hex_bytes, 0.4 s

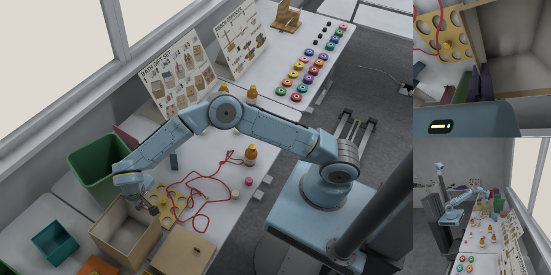R -219 950 508, 1 100 -1, -50 0 -87, 2. Base. Camera 1093, 0 76 65, 100 -1 0

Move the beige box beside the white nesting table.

8028067FD80180A802CB3800800800
